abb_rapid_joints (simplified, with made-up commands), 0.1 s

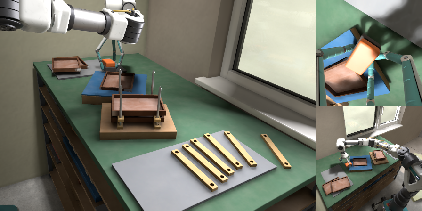R joints 69 62 -56 69 -104 106 -110, 539 -483 860, -17 1 -98, 38 -92 -8, 35, tips 0 -45 198, 5 12 194, -10 11 195. Torso joints 299. Base. Camera -730 -481 1290, 88 -17 -44, -15 -98 8
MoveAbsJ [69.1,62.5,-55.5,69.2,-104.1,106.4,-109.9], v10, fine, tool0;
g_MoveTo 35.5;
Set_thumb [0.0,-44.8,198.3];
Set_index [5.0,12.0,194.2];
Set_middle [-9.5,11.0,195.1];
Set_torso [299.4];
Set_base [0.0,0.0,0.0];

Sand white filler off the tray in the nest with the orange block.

MoveAbsJ [67.9,64.8,-55.3,69.5,-103.5,105.4,-111.7], v100, fine, tool0;
g_MoveTo 20.1;
Set_thumb [0.0,-4.7,188.5];
Set_index [4.1,-11.7,188.7];
Set_middle [-10.5,-10.1,191.1];
Set_base [0.2,0.2,0.0];
